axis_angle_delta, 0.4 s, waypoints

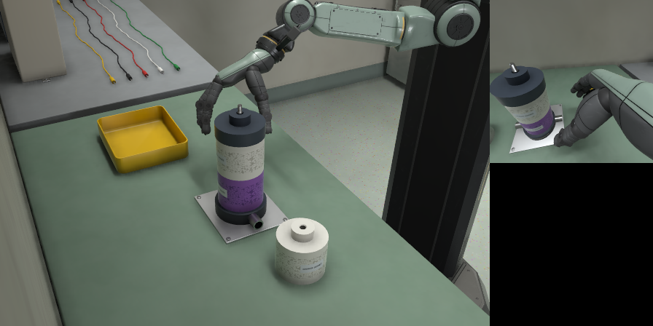R 507 -244 957, 43 34 -84, 63 -78 0, 106, tips 19 -7 148, 27 119 150, 5 118 150, -16 119 146. Camera 1242 374 1516, -64 -52 -56, -63 78 0

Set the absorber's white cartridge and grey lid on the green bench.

position: 2.6 3.4 3.2; rotation: 0.60 -0.78 -0.17 18.8; gripper: 10.6; thumb: 0.1 0.1 0.0; index: 0.0 -0.1 0.0; middle: 0.0 0.0 0.0; ring: 0.0 0.0 0.0
